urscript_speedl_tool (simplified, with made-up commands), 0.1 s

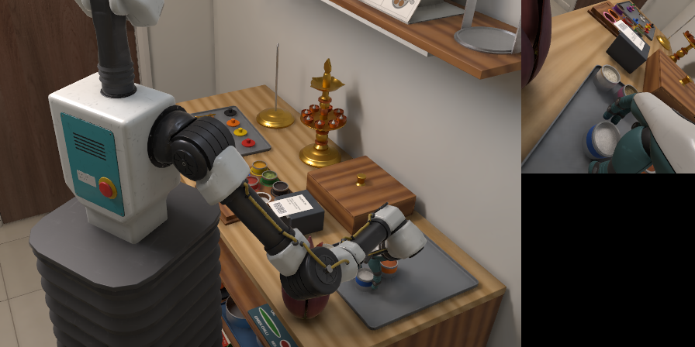R 295 1092 1152, 0 100 0, -46 0 89, 64, tips 15 7 124, 24 86 126, 7 86 125, -10 40 66, -22 39 60. Base. Camera 1924, 1 56 83, 100 -2 0

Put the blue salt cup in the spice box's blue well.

speedl(in_tool([0.000, 0.000, 0.000, 0.00, 0.00, 0.00]), a=5)
rq_move(109)
set_thumb([0.000, 0.024, 0.000])
set_index([0.000, -0.019, 0.000])
set_middle([0.000, -0.025, 0.000])
set_ring([0.000, 0.000, 0.000])
set_little([0.000, 0.000, 0.000])
set_base([0.000, 0.000, 0.00])
